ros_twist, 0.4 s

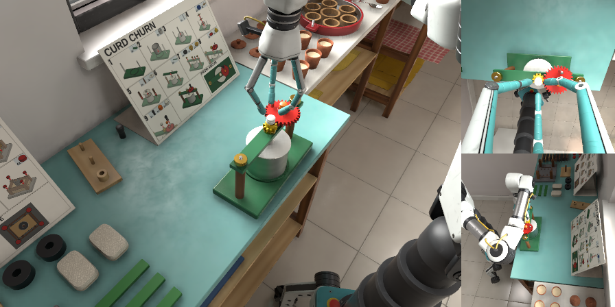R 358 -261 1030, 1 1 -100, -82 -58 -1, 32, tips 0 -22 200, 19 11 199, -19 11 200. Base. Camera 370 333 1556, 9 -64 -76, -99 -14 0

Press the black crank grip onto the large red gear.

twist: {linear: {x: -0.001, y: -0.005, z: -0.001}, angular: {x: 0.00, y: 0.00, z: 0.00}}
gripper: {position: 0.031}
thumb: {thumb_x: 0.000, thumb_y: 0.000, thumb_z: 0.000}
index: {index_x: 0.000, index_y: 0.000, index_z: 0.000}
middle: {middle_x: 0.000, middle_y: 0.000, middle_z: 0.000}
cmd_vel: {linear: {x: 0.008, y: 0.014}, angular: {z: 0.112}}
